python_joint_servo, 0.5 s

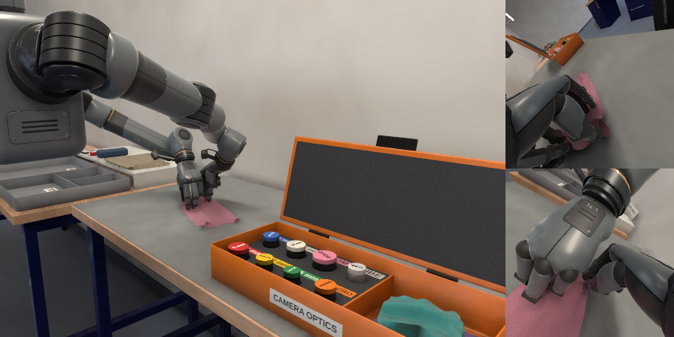R joints 73 3 -77 38 110 -47 -41, 606 151 26, -14 4 -99, 24 97 0, 0, tips 15 39 125, 24 53 126, 6 53 125, -14 43 56. L joints 54 52 -80 66 -49 62 73, 527 145 19, 0 -8 -100, 29 95 -8, 39, tips 16 -8 124, 25 -63 125, 6 -62 125, -13 -40 67. Torso joints 736. Camera -159 -885 397, 67 71 -21, 73 -68 0
right.servo_j([1.282, 0.057, -1.351, 0.662, 1.915, -0.824, -0.713])
right.gripper.move(0.000)
right.move_thumb(0.015, 0.039, 0.125)
right.move_index(0.024, 0.053, 0.126)
right.move_middle(0.006, 0.053, 0.125)
right.move_ring(-0.014, 0.043, 0.056)
left.servo_j([0.939, 0.910, -1.393, 1.145, -0.848, 1.085, 1.280])
left.gripper.move(0.039)
left.move_thumb(0.016, -0.008, 0.124)
left.move_index(0.025, -0.063, 0.125)
left.move_middle(0.006, -0.062, 0.125)
left.move_ring(-0.013, -0.040, 0.067)
torso.move(0.736)

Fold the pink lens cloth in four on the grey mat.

right.servo_j([1.282, 0.048, -1.344, 0.644, 1.917, -0.830, -0.725])
right.move_thumb(0.019, 0.061, 0.117)
right.move_index(0.023, 0.041, 0.121)
right.move_middle(0.006, 0.043, 0.120)
right.move_ring(-0.013, 0.042, 0.057)
left.servo_j([0.919, 0.882, -1.379, 1.115, -0.815, 1.104, 1.246])
left.gripper.move(0.021)
left.move_thumb(0.016, -0.010, 0.124)
left.move_index(0.024, -0.053, 0.125)
left.move_middle(0.006, -0.053, 0.125)
